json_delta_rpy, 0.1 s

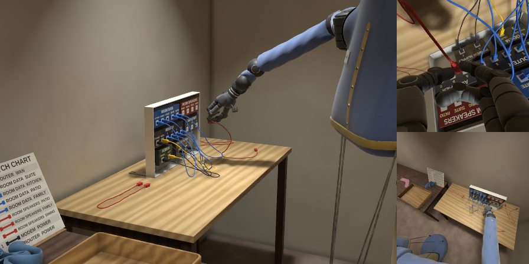R 521 -1006 1051, 61 -26 -75, 69 65 33, 0, tips 0 -27 167, 15 0 171, -15 -25 119. Base. Camera 655 1443 1573, -3 -97 -23, -100 3 0

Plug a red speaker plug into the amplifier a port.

{"arm": {"position": {"x": 19.5, "y": -9.5, "z": -7.5}}, "base": {"forward": -0.1, "left": 0.0, "turn_left": 0.0}}
